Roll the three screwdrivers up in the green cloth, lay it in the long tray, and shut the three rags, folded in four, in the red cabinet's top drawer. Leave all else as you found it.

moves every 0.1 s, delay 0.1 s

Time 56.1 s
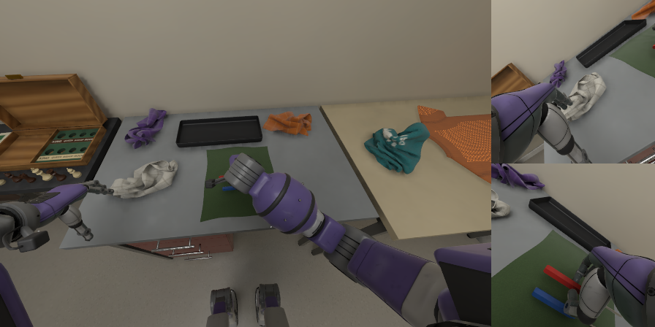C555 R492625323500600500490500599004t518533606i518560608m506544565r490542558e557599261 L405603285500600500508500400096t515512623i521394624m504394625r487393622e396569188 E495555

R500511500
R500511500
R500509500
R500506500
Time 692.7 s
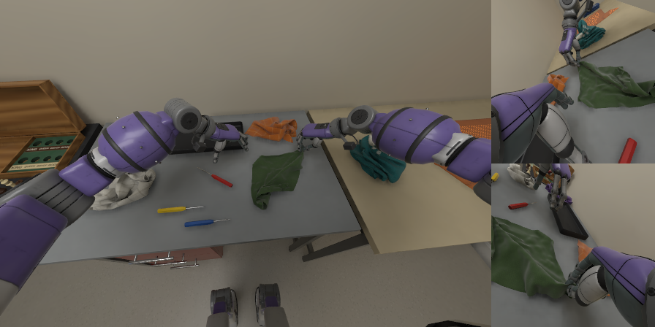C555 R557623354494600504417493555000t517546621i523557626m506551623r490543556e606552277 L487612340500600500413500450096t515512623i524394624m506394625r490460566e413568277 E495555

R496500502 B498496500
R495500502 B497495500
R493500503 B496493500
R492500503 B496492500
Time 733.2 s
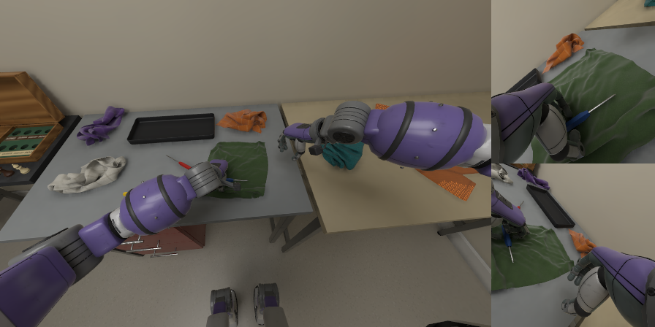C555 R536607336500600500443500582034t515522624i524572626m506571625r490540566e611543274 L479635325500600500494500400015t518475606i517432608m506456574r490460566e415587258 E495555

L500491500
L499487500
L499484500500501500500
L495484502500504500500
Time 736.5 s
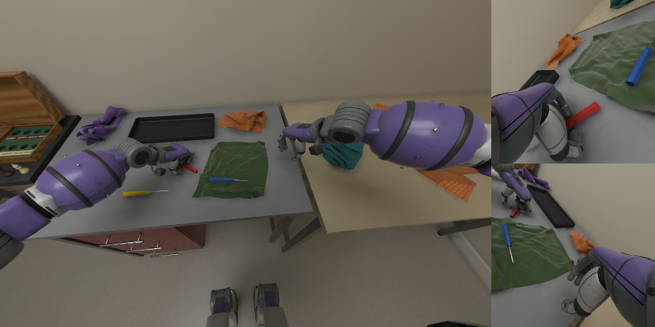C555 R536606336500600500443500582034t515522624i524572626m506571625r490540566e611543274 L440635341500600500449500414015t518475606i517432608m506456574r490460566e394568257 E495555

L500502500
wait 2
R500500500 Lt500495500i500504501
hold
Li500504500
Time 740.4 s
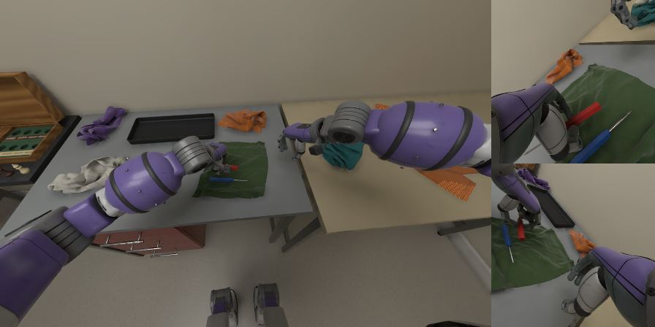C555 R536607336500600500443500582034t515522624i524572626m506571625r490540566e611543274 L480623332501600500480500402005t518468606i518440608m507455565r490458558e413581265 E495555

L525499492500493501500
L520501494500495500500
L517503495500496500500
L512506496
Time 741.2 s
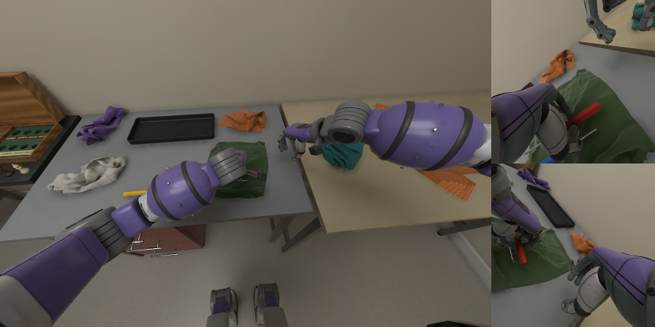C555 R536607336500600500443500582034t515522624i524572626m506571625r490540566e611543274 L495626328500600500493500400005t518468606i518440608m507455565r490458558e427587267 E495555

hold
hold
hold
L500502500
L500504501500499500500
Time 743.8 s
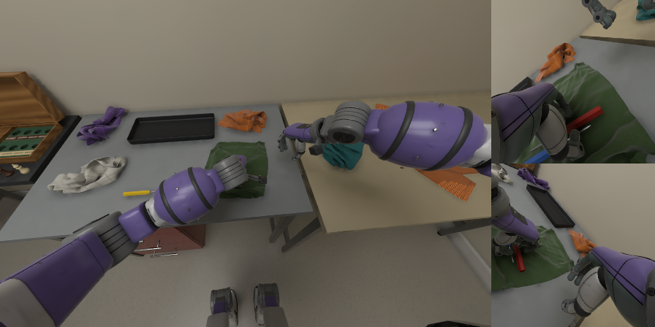C555 R536607336500600500443500582034t515522624i524572626m506571625r490540566e611543274 L495633328500600500497500400014t517474607i517432608m507456572r490460564e429589265 E495555

Lr500500501
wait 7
L500496500
L500490500
L499486500e497495506
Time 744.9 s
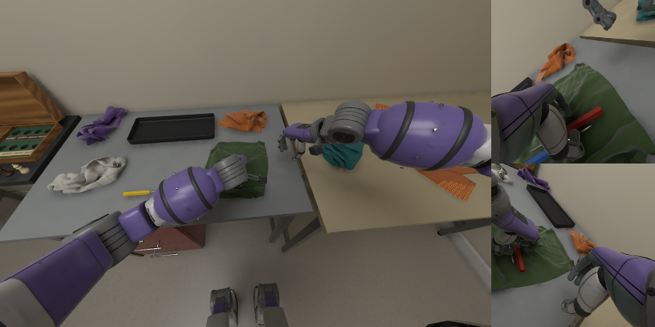C555 R536607336500600500443500582034t515522624i524572626m506571625r490540566e611543274 L495631328500600500497500400014t517474606i517432608m506456574r490460566e429589265 E495555

L498485500500499500500
L495486500
L490488498500499500500
L479489496500499500500
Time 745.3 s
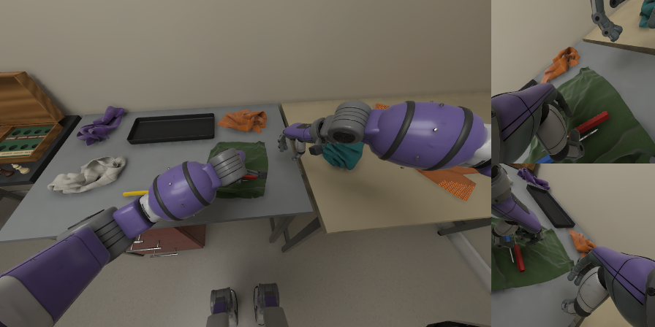C555 R536607336500600500443500582034t515522624i524572626m506571625r490540566e611543274 L493625328500600500498500400014t517474606i517432608m506456574r490460566e427587267 E495555

L467490495500499500500
L458492493500499500500
L450492492500498500500e458486481
L448494490e456482479
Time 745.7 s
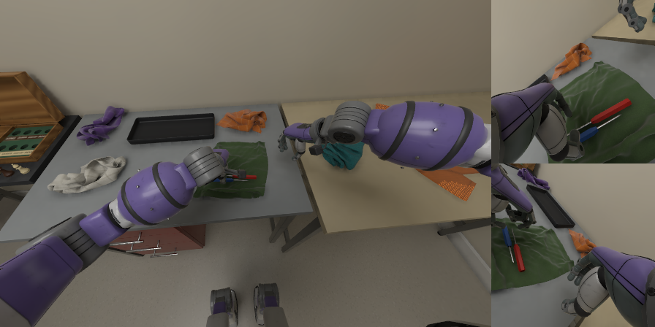C555 R536607336500600500443499582034t515522624i524572626m506571625r490540566e611543274 L479621326500600500500500400014t517474606i517432608m506456574r490460566e416585262 E495555

L447495490499498500500e457479475
L449496491e461478474
L454497492500499500500e467478475
L457500492500499500500e470478475
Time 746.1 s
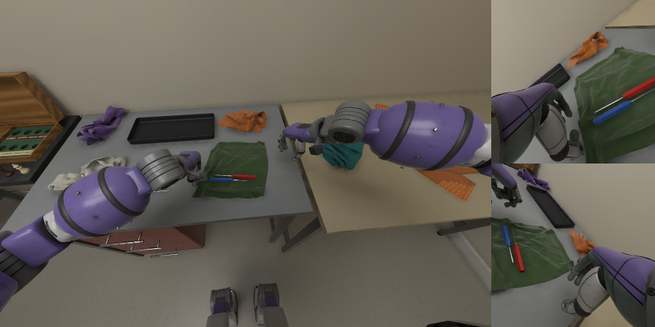C555 R536607336500600501443499582034t515522624i524572626m506571625r490540566e611543274 L457619322500600500502500400014t517474606i517432608m506456574r490460566e399577252 E495555

L458501492500498500500e473476476
L457502492
L457502491500499500500
L456503491500499500500
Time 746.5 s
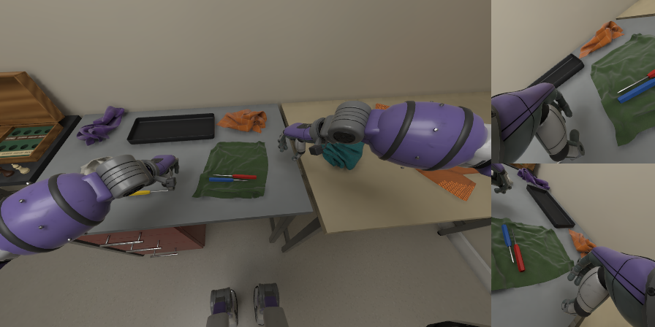C555 R536607336500600500443499582034t515522624i524572626m506571625r490540566e611543274 L439620318500600500504500400014t517474606i517432608m506456574r490460566e387566242 E495555

L456504491500498500500
L458505491
L460505492
L465506493500499500500
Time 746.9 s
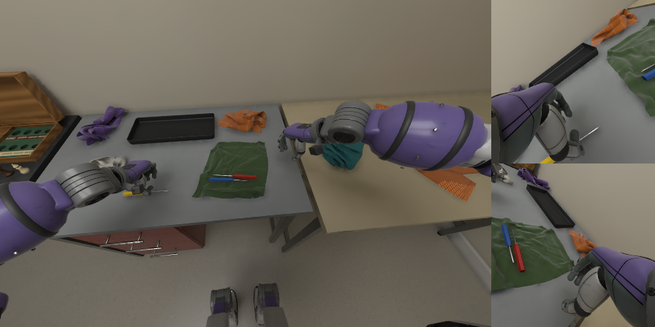C555 R536607336500600500443499582034t515522624i524572626m506571625r490540566e611543274 L420621315500600500506500400014t517474606i517432608m506456574r490460566e379554232 E495555

L469506493500498500500
L475506495
L481507496500498501500
L490508498
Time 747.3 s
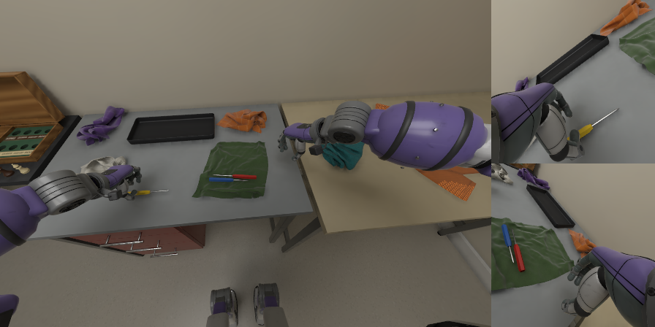C555 R536607336500600500443499582034t515522624i524572626m506571625r490540566e611543274 L408624312500600500508500400014t517474606i517432608m506456574r490460566e376546228 E495555

L495509499
L499510500
L500512499
L500511499
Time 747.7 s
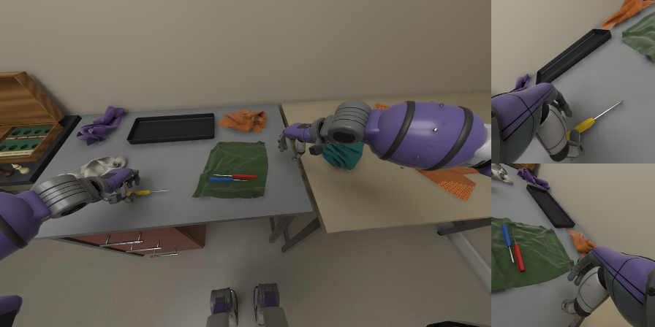C555 R536607336500600500443500582034t515522624i524572626m506571625r490540566e611543274 L406628312500600500509500400014t517474606i517432608m506456574r490460566e376547227 E495555

L500508500
L500504500
L500502500
hold
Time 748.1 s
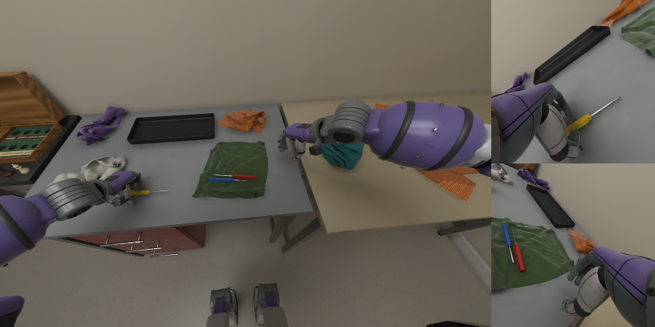C555 R536607336500600500443500582034t515522624i524572626m506571625r490540566e611543274 L406631312500600500509500400014t517474606i517432608m506456574r490460566e377549227 E495555

hold
L500502500
L500504500
L500506500
L500507500
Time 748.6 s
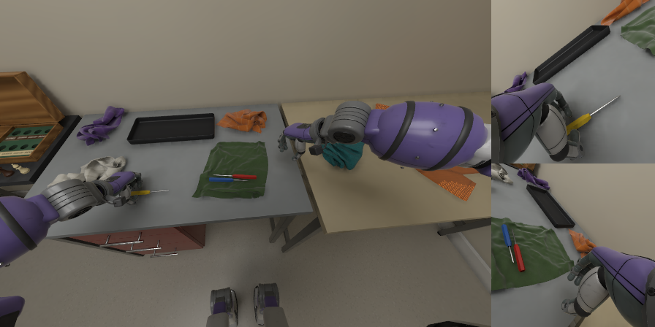C555 R536607336500600500443500582034t515522624i524572626m506571625r490540566e611543274 L406632312500600500509500400014t517474606i517432608m506456574r490460566e377550227 E495555

L500508500
L500508500
L500507500
L500505500
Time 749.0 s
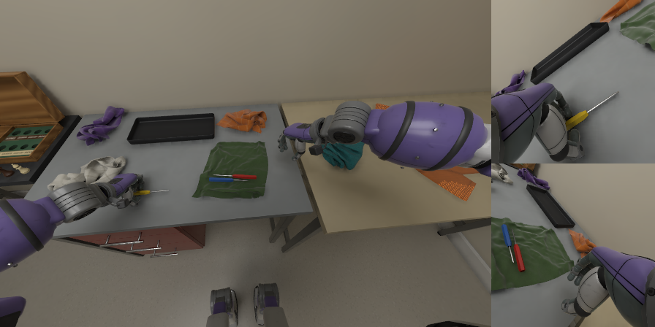C555 R536607336500600500443500582034t515522624i524572626m506571625r490540566e611543274 L406635312500600500509500400014t517474606i517432608m506456574r490460566e378552228 E495555

hold
hold
Lt500495501i500504501
hold
Li500504501
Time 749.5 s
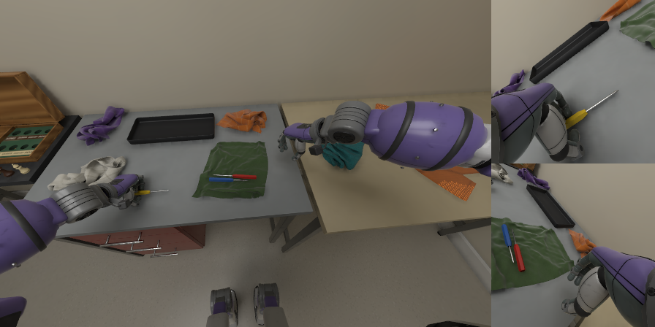C555 R536607336500600500443500582034t515522624i524572626m506571625r490540566e611543274 L406636312500600501509501400013t517473606i517433607m506456574r490460566e378553228 E495555

Li501504501
Li501505501
Lt500498500i500505500
Lt500497500i500505500
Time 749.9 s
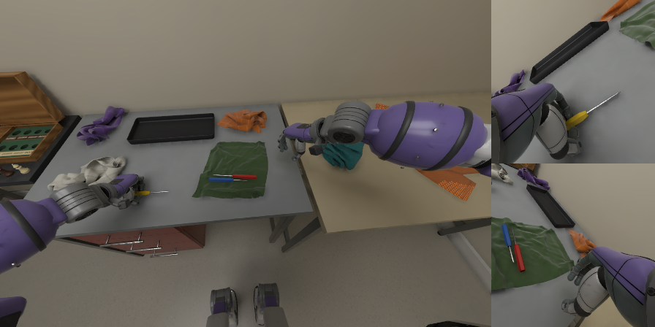C555 R536607336500600500443500582034t515522624i524572626m506571625r490540566e611543274 L406636312500600501509501400006t517469607i518439608m507456574r490460566e378553228 E495555

Lt501500499i500501499
Lt501498498i501503498m500500497r500500497
hold
Lt500496499m500500497r500500497
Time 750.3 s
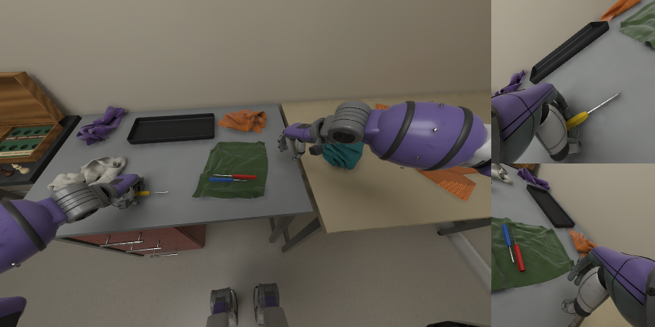C555 R536607336500600500443500582034t515522624i524572626m506571625r490540566e611543274 L406636312500600501509501400005t517469606i518440607m507456574r490460565e378553228 E495555

Lt500497499i500503500m500500497r500500497
hold
Lm500500497r500500497
hold
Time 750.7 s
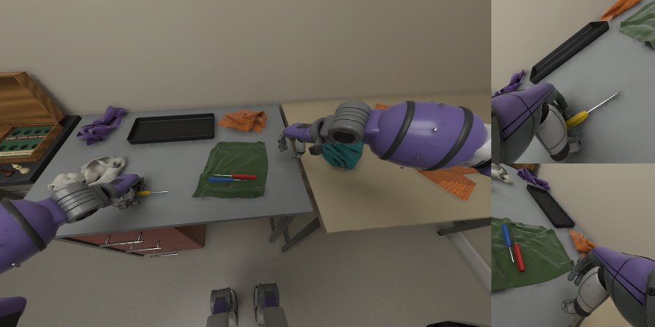C555 R536607336500600500443499582034t515522624i524572626m506571625r490540566e611543274 L406636312500600501509501400004t518467606i518440607m507456569r490460561e378553228 E495555

L500500500m500500497r500499498
L500498500
L500494500
L501490500i501504498m500499498r500499499
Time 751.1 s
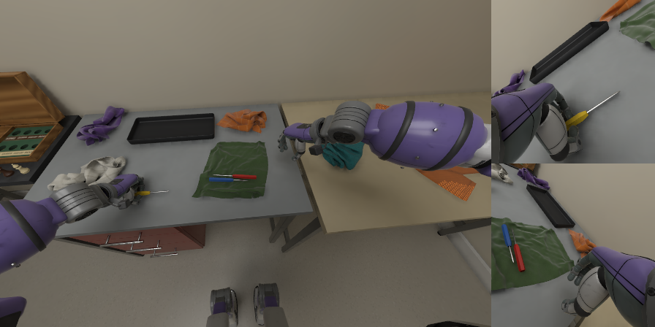C555 R536607336500600500443500582034t515522624i524572626m506571625r490540566e611543274 L406635312500600500509500400004t518467606i518440608m507456566r490459559e378552228 E495555

L501488500
L501488501
L504488502
L510488503499501499500
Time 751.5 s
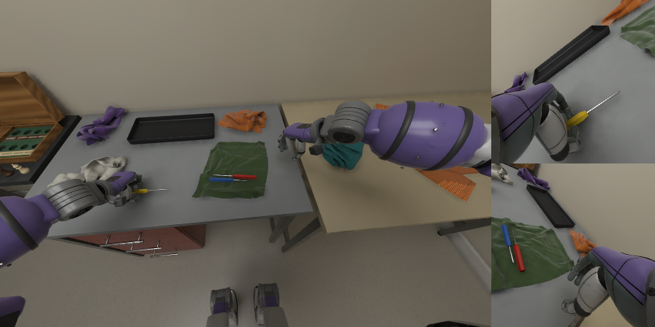C555 R536606336500600500443499582034t515522624i524572626m506571625r490540566e611543274 L407631312500600500509500400004t518467606i518440608m507455564r490458558e377550227 E495555

L519488505499502499500
L529488508500502500500e504510511
L536488510500502500500
L539490511500502500500
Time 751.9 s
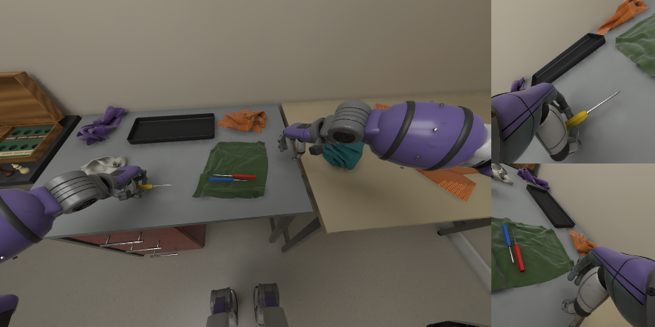C555 R536607336500600500443500582034t515522624i524572626m506571625r490540566e611543274 L414626314500600500507500400004t518467606i518440608m507455564r490458558e377551230 E495555

L539494511500502500500
L538497511500502500500
L536499511
L537500511500502500500
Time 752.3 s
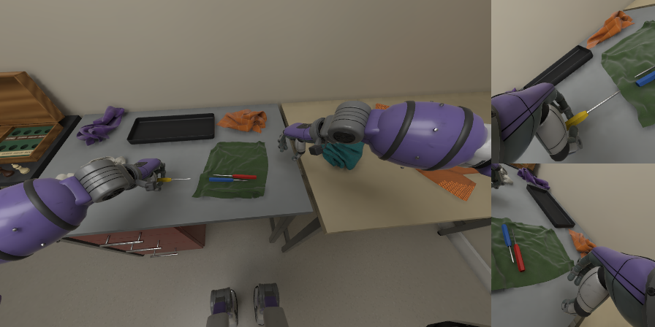C555 R536607336500600500443500582034t515522624i524572626m506571625r490540566e611543274 L430623319500600500504500400004t518467606i518440607m507455564r490458558e383561237 E495555

L538500512
L538500512500501500500
L538500511500501500500e524519524
L537500511501502500500e524516524
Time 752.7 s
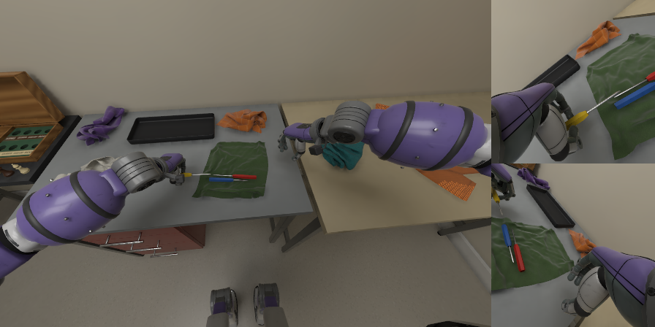C555 R536606336500600500443500582034t515522624i524572626m506571625r490540566e611543274 L447623323500600500502500400004t518467606i518440607m507455564r490458558e392572246 E495555

L537500511e525515523
L534500511500502500500
L531499510
L528501508500502500500
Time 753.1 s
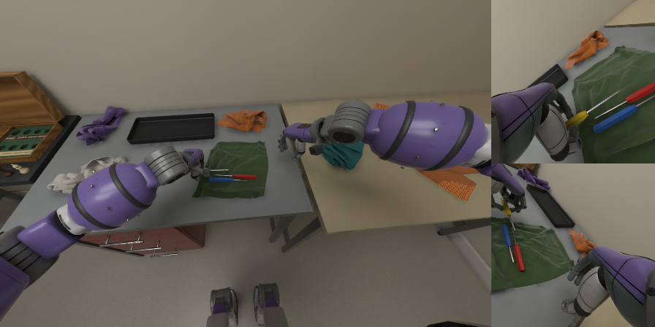C555 R536606336500600500443500582034t515522624i524572626m506571625r490540566e611543274 L462622328500600500500500400004t518467606i518440607m507455564r490458558e402578256 E495555

L524500506
L520501505500501500500
L517503504500501500500
L514505503
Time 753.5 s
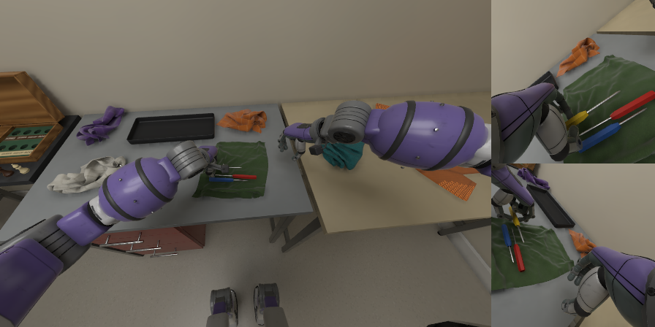C555 R536606336500600500443500582034t515522624i524572626m506571625r490540566e611543274 L472623331500600500498500400004t518467606i518440607m507455564r490458558e411582261 E495555

L512507503
L510509502500501500500t499499499r500499499
L509509501
L505508501
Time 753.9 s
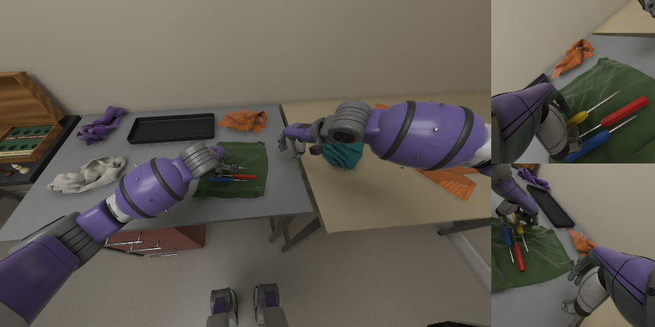C555 R536606336500600500443500582034t515522624i524572626m506571625r490540566e611543274 L478626332500600500497500400004t518467606i518440607m507455564r490458558e415584263 E495555

L503505501
hold
hold
hold
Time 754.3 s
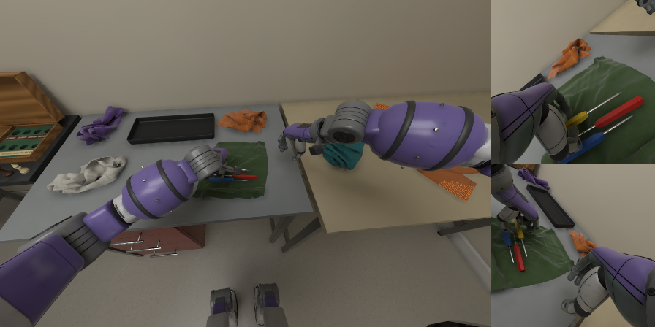C555 R536606336500600500443500582034t515522624i524572626m506571625r490540566e611543274 L479628332500600500496500400004t517467606i519440607m507455564r490457557e417585263 E495555

L500502500
L499504500
L499505501
L499505501
L500505501
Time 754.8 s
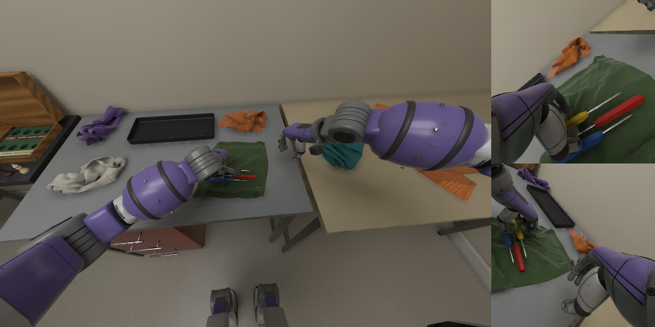C555 R536606336500600500443500582034t515522624i524572626m506571625r490540566e611543274 L479629333500600500496500400004t517467606i519440607m507455564r490457557e417585263 E495555

L499505500
L499503500
hold
hold
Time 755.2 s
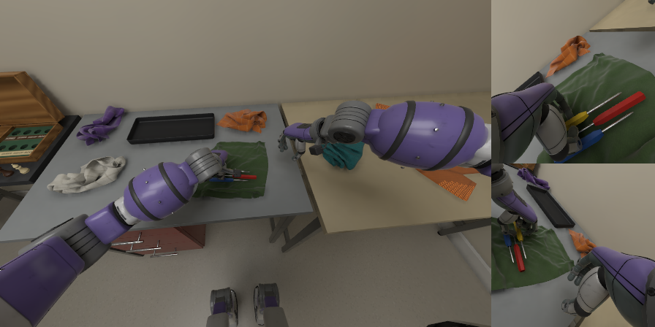C555 R536606336500600500443500582034t515522624i524572626m506571625r490540566e611543274 L479631333500600500496500400004t517467606i519440607m507455564r490457557e417585262 E495555

Li500503499
Lt500499500i500501500
Lt500501500i500499500
Lt500502500i500499500
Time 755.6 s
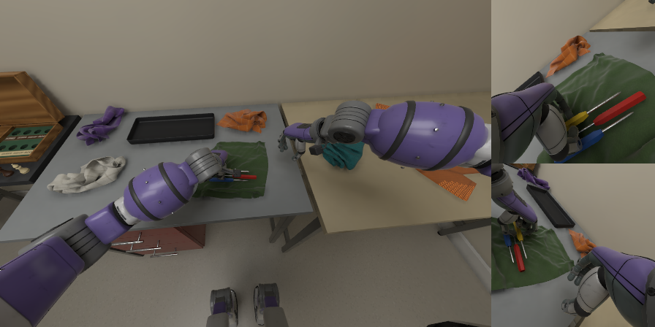C555 R536606336500600500443500582034t515522624i524572626m506571625r490540566e611543274 L479631333500600500496500400005t517468607i518440608m507455564r490457557e417585262 E495555

Lt500503500i500498499
Lt500503500i500496500m500500501r500500501
Lt500505500i499493500m500501505r500502504
Lm500500506r500502506
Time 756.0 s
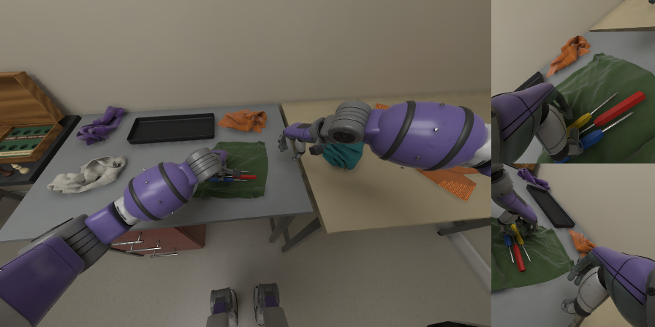C555 R536606336500600500443500582034t515522624i524572626m506571625r490540566e611543274 L479631333500600500496500400010t517471607i518436607m507455565r490457558e417585262 E495555

Lt500502500m500500506r500502506
Lm500500505r500501505
hold
hold
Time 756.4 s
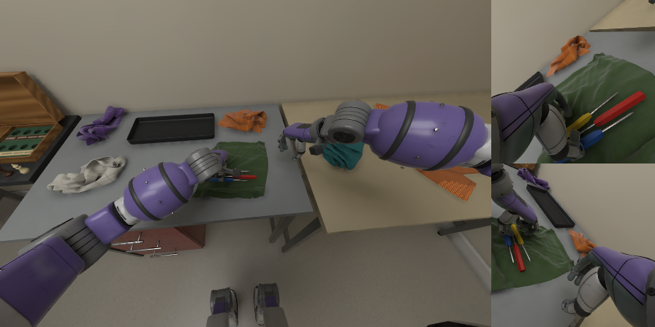C555 R536606336500600500443500582034t515522624i524572626m506571625r490540566e611543274 L479631333500600500496500400015t517474607i517432608m507456573r490460565e417585262 E495555

hold
Lm500500501
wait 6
R499500499499499500500 L500496500500501500500
R499501497499497500500 L500490500
R498501496500496500500 L499486500500501500500e496493505
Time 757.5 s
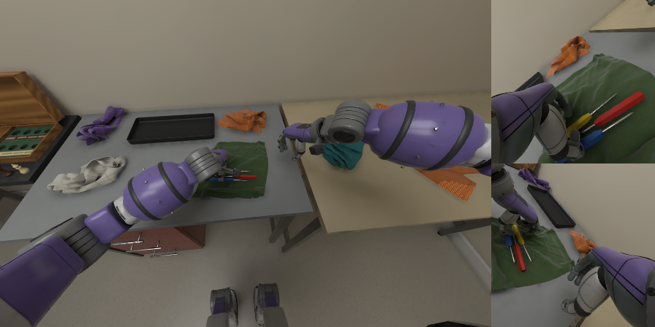C555 R536606336500600500443500582034t515522624i524572626m506571625r490540566e611543274 L479630333500600500495500400015t517474607i517432608m507456574r490460566e417585262 E495555

R498502494500495500500 L500484500500502500500
R498502493500494500500 L499484500500505500500
R497503492500493500500 L497487498500508500500
R496503491500491500500 L493487496500512500500
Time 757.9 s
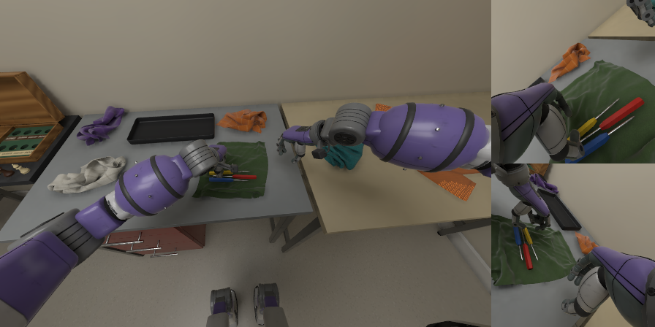C555 R535607334500600500436500577034t515522624i524572626m506571625r490540566e611543274 L478624333500600500490500400015t517474607i517432608m507456574r490460566e415583264 E495555

R496503489500490500500 L490487493500516500500
R496503489500490500500 L488489491500516500500
R495504489500489500500 L486489489500516499500
R496505488500489500500 L484490488499516499500
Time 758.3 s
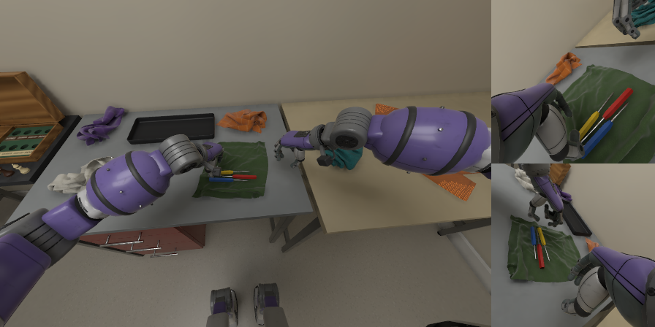C555 R533609329500600500426500567034t515522624i524572626m506571625r490540566e612543273 L474619329500600500469500405015t517474607i517432608m507456574r490460566e406578262 E495555

R495504487500489500500 L482490487499517500500
R495504488500490500500 L482492486500516500500
R495504488500490500500e499497502 L482494486500516500500
R495504488499490500500 L484497487500516500500
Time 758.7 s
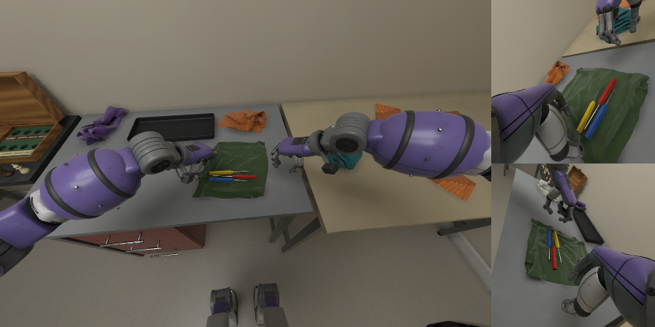C555 R531611324500600500416500554034t515522624i524572626m506571625r490540566e612543272 L466615324500600501447500415015t517474607i517432608m507456574r490460566e395570257 E495555

R495503489500489500500 L486498488499516500500
R494503489500489500500 L487500489499516500500
R494503489500489500500 L487500489499517500500
R494503489499489500500 L488500489500516499500
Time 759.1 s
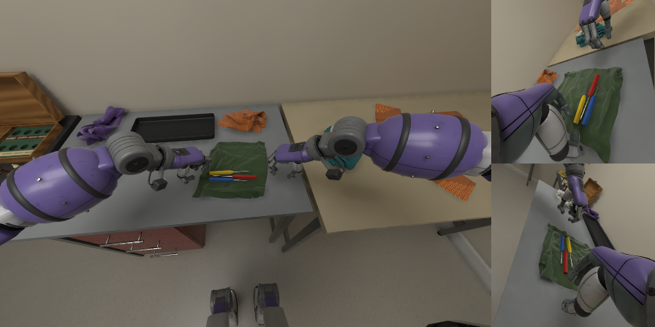C555 R529612319500600500408500540034t515522624i524572626m506571625r490540566e612542273 L460614319499600500428500431015t517474607i517432608m507456574r490460566e388563253 E495555

R494503489499489500500 L488500489500516499500
R493502490500490500500 L489500490500516500500
R493502490500489500500 L489500490500517500500
R493502490500489500500 L489500490499516500500
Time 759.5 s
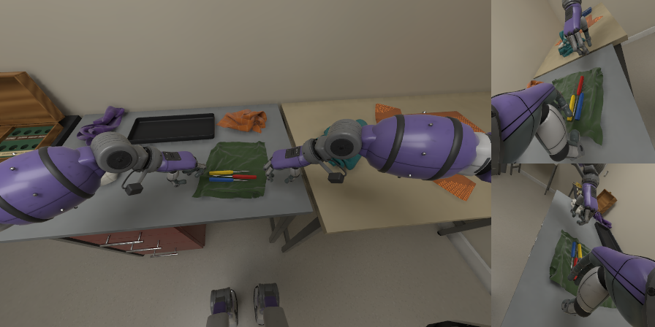C555 R526613314500600500403500525034t515522624i524572626m506571625r490540566e611543274 L456614314500600501414500450015t517474607i517432608m507456574r490460566e385558250 E495555

R494502490500490500500 L489500490499516500500
R494502492500492500500 L491500491500513500500
R496501495500494500500 L494500494500509500500
R498501497499496500500 L497500497500505500500e498496501
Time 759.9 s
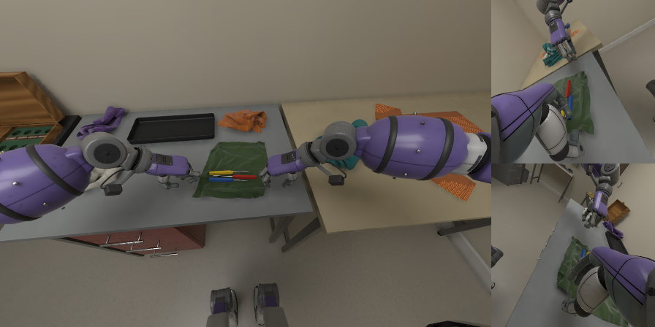C555 R524614311500600501401500512034t515522624i524572626m506571625r490540566e610544276 L451614310500600500405500469015t517474607i517432608m507456574r490460566e383555248 E495555

L499500499
hold
L500500500
hold
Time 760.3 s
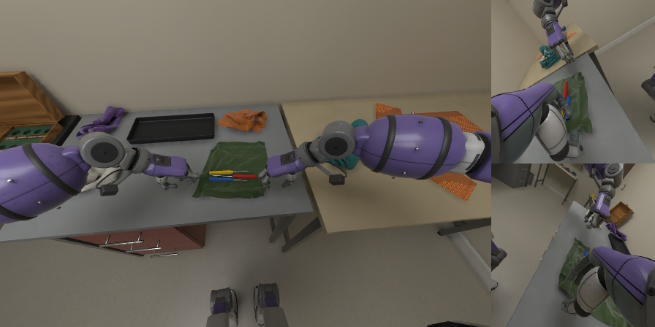C555 R523614310500600500400500509034t515522624i524572626m506571625r490540566e609544276 L451614309500600500404500471015t517474607i517432608m507456574r490460566e382554248 E495555

Lt501502504i500496506m499500504
Lt501512513i500485515m499498520
Lt500524517i502472516m498478542
Lt499531511i503472509m500445543
Lt500524504i506481502m501448527
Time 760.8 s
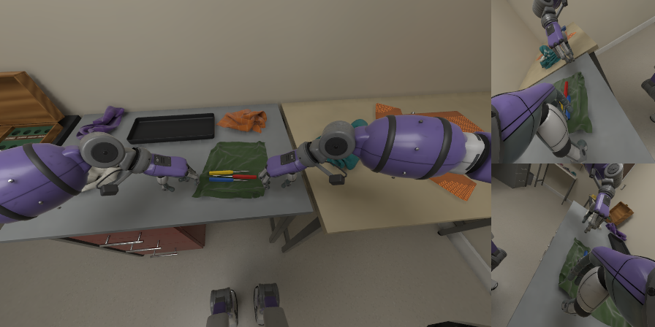C555 R523614310500600500400500509034t515522624i524572626m506571625r490540566e609544276 L451614309500600500404500471051t518493623i518408625m504445610r490460566e382554248 E495555

Lt498513499m502466508
Lt498505499i503497499m501484500
Lt498502499
hold
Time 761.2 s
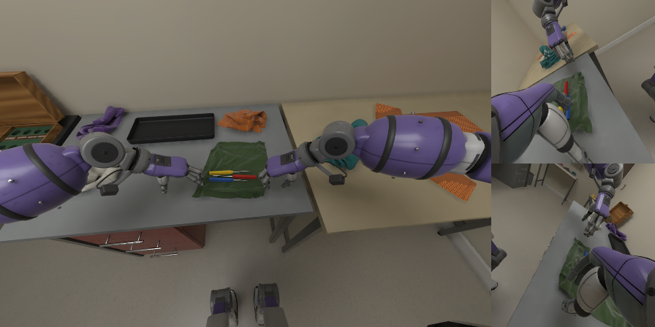C555 R523614310500600500400500509034t515522624i524572626m506571625r490540566e609544276 L451614309500600500404500471096t516511623i523397625m506396626r490460566e382554248 E495555

R499500502
R492501511
R484502523e483503519
R477504532e475504526
